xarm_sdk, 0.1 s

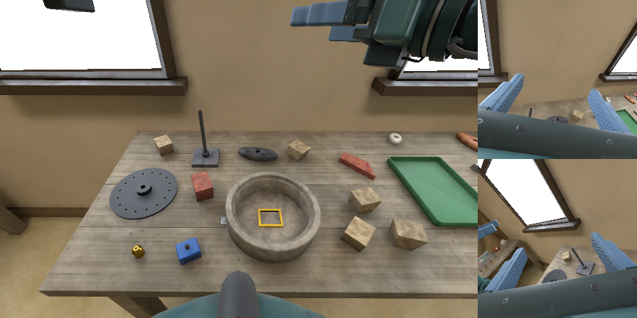R 467 -119 448, 74 65 -15, 60 -75 -30, 96. L 490 143 499, 90 -39 -21, -40 -92 3, 96. Base. Head 0 42. Camera 113 0 511, 74 0 -67, 0 -100 0
right.set_servo_cartesian([466.6, -118.8, 448.1, -116.5, -70.6, -23.5])
right.set_gripper_position(742)
left.set_servo_cartesian([490.2, 143.5, 499.1, 170.7, -77.8, -14.2])
left.set_gripper_position(742)
base.move(0.0, 0.0, 0.0)
head.move(-0.1, 42.0)

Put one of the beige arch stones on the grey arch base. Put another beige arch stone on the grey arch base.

right.set_servo_cartesian([488.7, -128.9, 412.7, -126.4, -70.1, -13.7])
left.set_servo_cartesian([524.8, 171.0, 497.3, 166.3, -71.4, 2.5])
base.move(-0.2, 0.1, 0.0)
head.move(-0.3, 42.0)
